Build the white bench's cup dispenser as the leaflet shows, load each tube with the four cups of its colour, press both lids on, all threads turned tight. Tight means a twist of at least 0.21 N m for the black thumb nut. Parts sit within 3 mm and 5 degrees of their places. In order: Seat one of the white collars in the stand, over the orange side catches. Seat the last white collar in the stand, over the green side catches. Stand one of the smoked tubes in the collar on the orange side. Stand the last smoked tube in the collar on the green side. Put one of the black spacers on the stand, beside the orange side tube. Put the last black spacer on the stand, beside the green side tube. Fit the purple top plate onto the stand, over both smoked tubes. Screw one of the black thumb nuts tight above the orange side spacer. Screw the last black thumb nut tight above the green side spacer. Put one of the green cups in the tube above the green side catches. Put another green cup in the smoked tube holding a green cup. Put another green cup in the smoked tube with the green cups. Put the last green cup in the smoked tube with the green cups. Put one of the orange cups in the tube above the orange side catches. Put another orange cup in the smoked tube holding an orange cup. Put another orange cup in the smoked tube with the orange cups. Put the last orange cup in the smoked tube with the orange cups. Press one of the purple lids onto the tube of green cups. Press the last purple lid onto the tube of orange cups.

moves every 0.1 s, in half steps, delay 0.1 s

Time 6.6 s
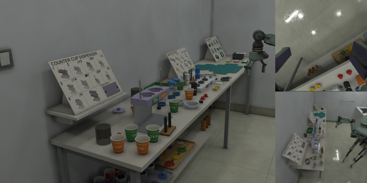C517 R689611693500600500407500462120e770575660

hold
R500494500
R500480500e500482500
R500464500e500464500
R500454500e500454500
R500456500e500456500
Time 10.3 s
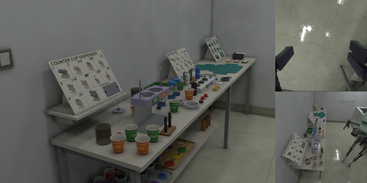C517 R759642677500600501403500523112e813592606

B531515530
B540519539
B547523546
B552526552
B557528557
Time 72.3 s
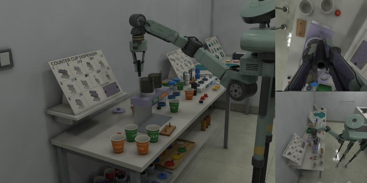C517 R502577614500600500402500521014e576556644

R500512500
R500510500
hold
hold
hold
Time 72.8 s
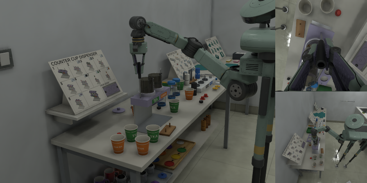C517 R501579614500600500402500521014e577557645

R500518500
R500540500
R500562500
R500574500
R500580500
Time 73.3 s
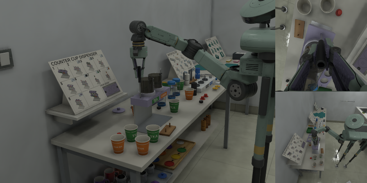C517 R501585614500600500402500521014e577561648

R500574500
R502558501
R500544500
R499528502
R499520502
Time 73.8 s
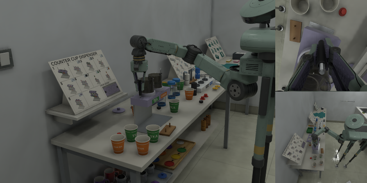C517 R501604613500600500402500521013e578569654

hold
R502504501
hold
hold
R499500502500500500515
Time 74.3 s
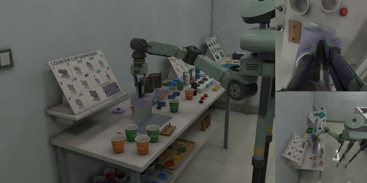C517 R501607613500600500402500521013e578570655

hold
hold
hold
hold
hold
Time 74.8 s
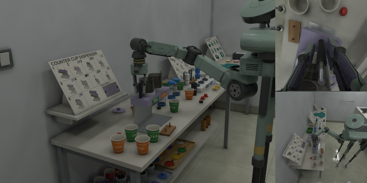C517 R501607614500600500402500521028e578570655

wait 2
R500480500500500500540
R500458500500500500540
R501432498500500500540
R500414500500500500540
R501406507502500501540
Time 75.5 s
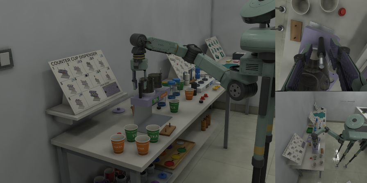C517 R501599614500600500402500521043e578566652

R502408516502502501540
R499448530500504500540
R492498540501504498540
R487528547501504498540
R485530541500504500533
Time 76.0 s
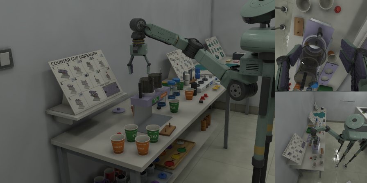C517 R501582619500600500403500524087e578559648

R492518525
hold
hold
hold
B501499499
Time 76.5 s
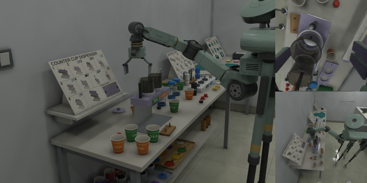C517 R499586625500600500403500525120e578561650

B508496491
B521490475
B535483458
B545477447
B550474441
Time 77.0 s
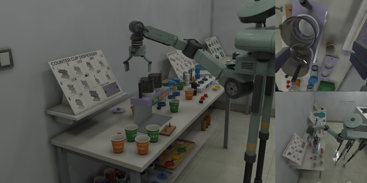C517 R499586643500600501405499531120e580561663

B549474441
B541478450
B531484462
B517492480
hold
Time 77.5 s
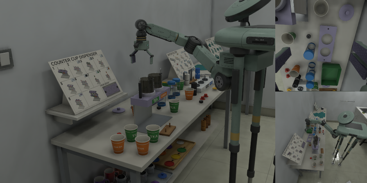C517 R507587699500600500413500549120e589562703

hold
hold
hold
hold
hold
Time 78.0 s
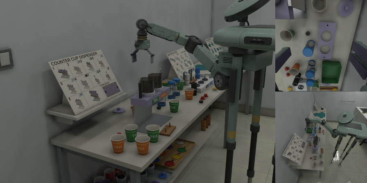C517 R507586701500600500413500550120e590561705

R500504500
R501524507
R502548516500502500500
R503574525
R503590529500502500500
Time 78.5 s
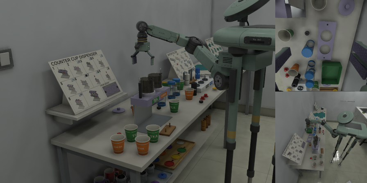C517 R507591703500600500414500550120e591564707

R502598531500502500500
R503600529500504500500
R504604532
R504602532500502500500
R504600532500502500500
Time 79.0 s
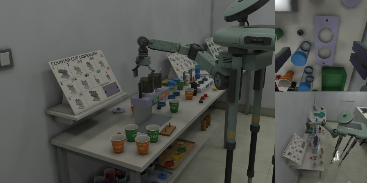C517 R508617711500600501415500552120e596576714

R504600532500504500500
R504602532
R504602532499502502500
R503594529499502502500
R503586525500504500500
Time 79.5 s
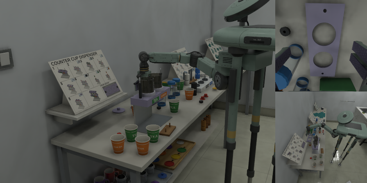C517 R509641719501600500416500554120e599590718

R502566516
R501544507
R500522504
hold
hold
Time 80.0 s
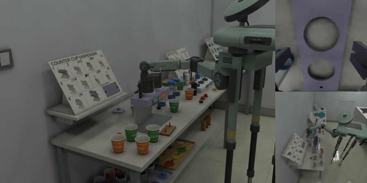C517 R509659723500600500417500556120e600597719

hold
hold
hold
R501498498
R502498496
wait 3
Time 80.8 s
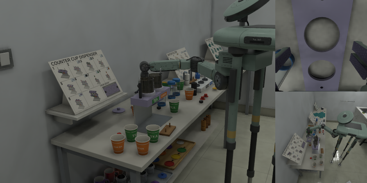C517 R510659723500600500417500556120e600597719

R498518499
R496534498
R496538498
R499530502
R500516500
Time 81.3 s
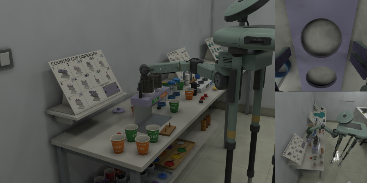C517 R509665723500600500417500556120e599600719

R500506500
hold
R500500500500498500470
hold
hold
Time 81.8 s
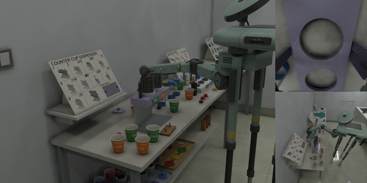C517 R509667723500600500416500555119e599601719

hold
hold
hold
hold
hold
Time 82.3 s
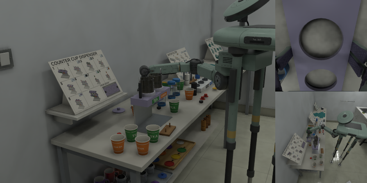C517 R509667723500600500416500555110e599601719

R500478500
R497452497
R492422488
R486404477
R483392469
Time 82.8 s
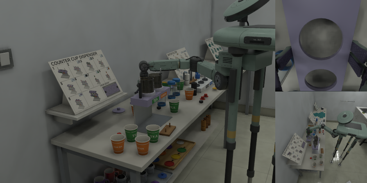C517 R508655721500600500416500555110e599597718

R484392465500498500500
R486394460
R489398452
R493400443
R498404436
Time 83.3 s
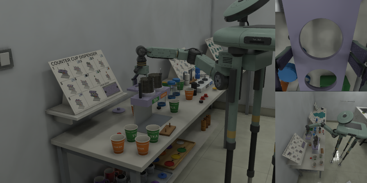C517 R505627710500600500416500554110e594582715

R502412432
R505414426
R508416423
R509420420
R510422418
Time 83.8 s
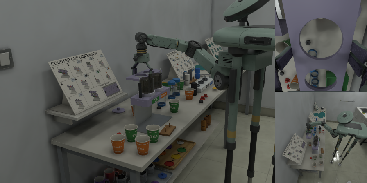C517 R506604691500600500416500554110e591569709

R514428415
R518432410
R522438410
R526446405500498500500
R532454401
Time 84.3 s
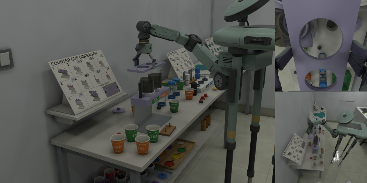C517 R510588670500600500416500554110e588558702

R538470399
R542482398e478494485
R546496398e471512492
R550506400499498497500
R554512401
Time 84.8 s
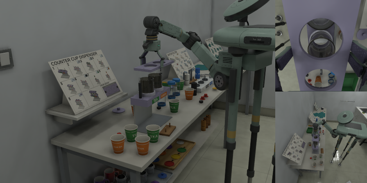C517 R521581641499600501416499554110e585554697

R552512407e469508485
R539512427e465516490
R525512450
R515508474
hold
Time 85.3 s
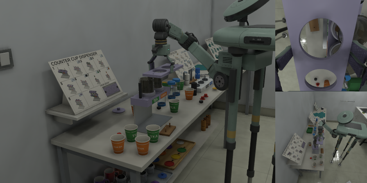C517 R532584622500600501415500553110e579554693

hold
hold
R486498507
R472498516
R456500527
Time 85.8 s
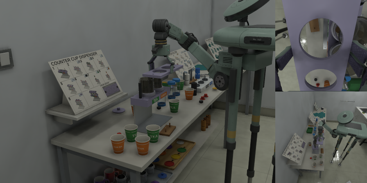C517 R531584622500600500415500553110e578554693

R449500535
R443498539499500502500
R443500537
R453506530
R470510520
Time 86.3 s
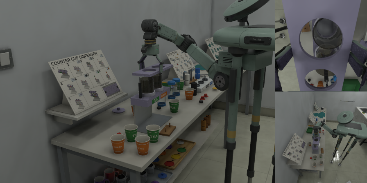C517 R517585632500600499415501553110e575557693

R487506510
hold
R500498500
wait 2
R500504500
R500508500
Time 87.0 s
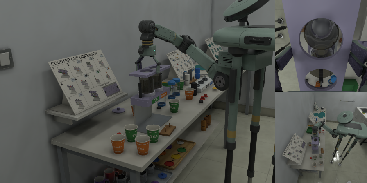C517 R514586634500600500415500553110e574558693

R500510500
R500510500
R501512498500498500500
R500518500
R500500500
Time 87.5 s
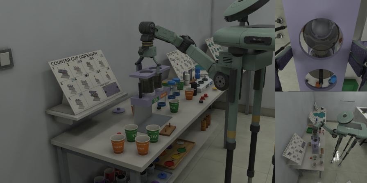C517 R514587634500600500415500553110e574558693

hold
R500500500500500500500
hold
hold
hold
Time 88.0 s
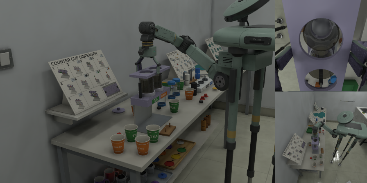C517 R514587634500600500415500553110e574559693

R501490498
R501482498
hold
R500494500
hold
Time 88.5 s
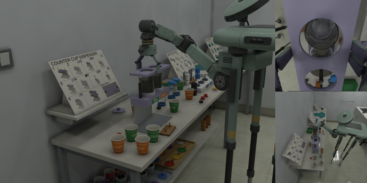C517 R514585633500600500415500553110e574558692

hold
hold
hold
hold
R499500502
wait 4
R499500497
R499504497
R499508497
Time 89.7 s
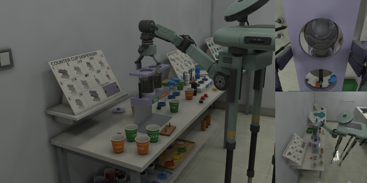C517 R514585633500600500415500553110e574558692

R500510500497500501500
R502510501
R502510501
R500510500
R500512500
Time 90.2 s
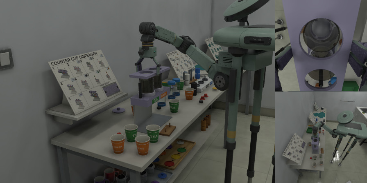C517 R514588633499600499415500553110e574559694

R500512500
R500510500
R500510500
R500510500
R500512500
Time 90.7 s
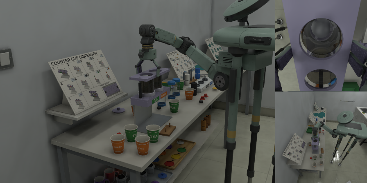C517 R514591633499600499415500553110e574560694

R500514500500500500500
R500514500
R500512500
R500510500
R500510500
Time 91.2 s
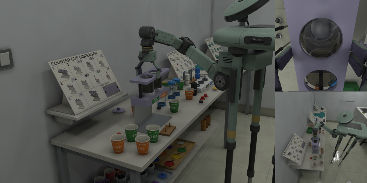C517 R514593633500600500415500553110e573561694

R499500502500500500500
hold
hold
R502498501500500500500
hold
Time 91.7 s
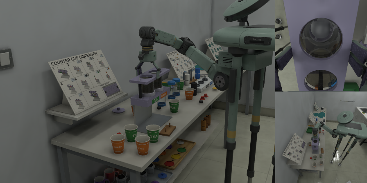C517 R513594633499600500415500553110e574561695

hold
hold
R502502501
R502508501498500499500
hold
hold
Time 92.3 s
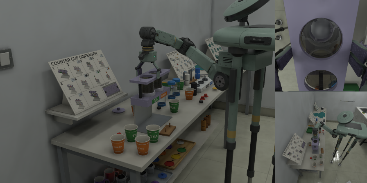C517 R514594633498600498415500553110e574562696

R500506500
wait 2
R501506503
R502506501
R503506499
R501506498
R498506499
hold
R500504500
R499504502
R498506504
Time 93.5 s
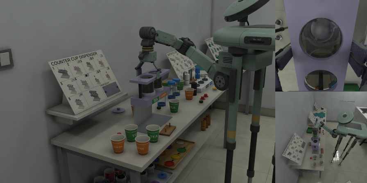C517 R514594633499600498415500553110e574562695

R499506502
R502504501503500499500
R502502501
R502504501
R502504501502498496500
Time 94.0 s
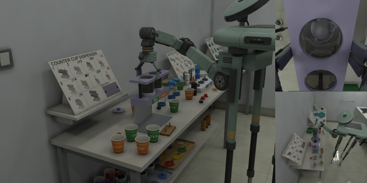C517 R513595633498600498415500553110e574562696

R500504500
R500504500501500498500
R500506500501500498500
R500508500499500497500
hold
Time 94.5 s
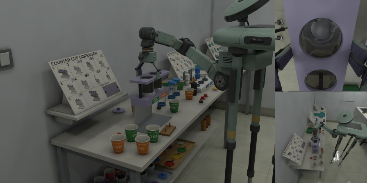C517 R513595633499600497415501552110e574563696

R500508500502500496500
R500506500
R500506500502500494500
hold
R502506501503500497500
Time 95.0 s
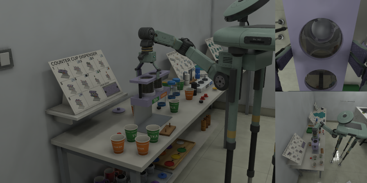C517 R513595633501600497415502552110e573563695

R502504501
R501504498
hold
R498504499
R497506501
R497504503
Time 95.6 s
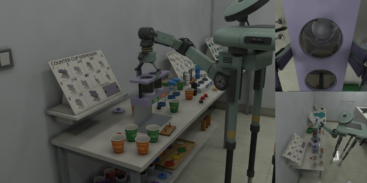C517 R513595633501600498415502553110e573562695

R498504504
R500506504
hold
R503504503
hold
R505506504
R507504503
hold
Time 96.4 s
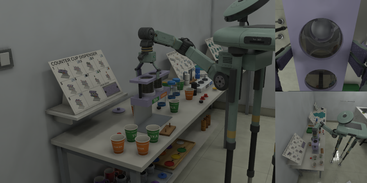C517 R513595633501600498415502552110e573562695

R506504502
R504506502
R502504501
R500504500
R498504499
R496504498
R494506498
hold
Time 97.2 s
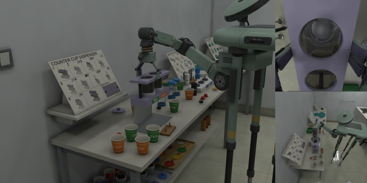C517 R513595633501600498415502553110e573562695

R498504499
hold
R497504497
hold
R494506498
R493506497
R492504499
R490504498
R498500499
hold
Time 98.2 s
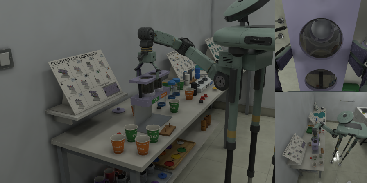C517 R513595633502600499415502552110e573562694

hold
R498500499500500500500
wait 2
R498500499501500503500
R498502499500500504500
hold
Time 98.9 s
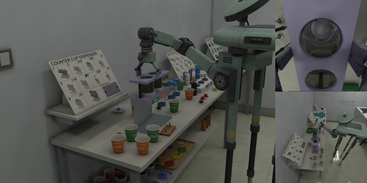C517 R513595633501600499415501552110e573562695

R498502499499500502500
hold
hold
R500500500500500500500
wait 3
R500500500500500500510
hold
hold
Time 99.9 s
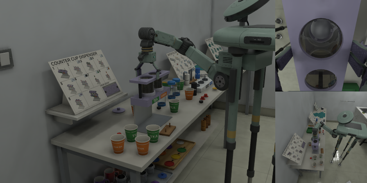C517 R513595633500600499415500553111e573562695

hold
hold
hold
R502482501499498502500
R507462503499496502500
R532454511500486500500
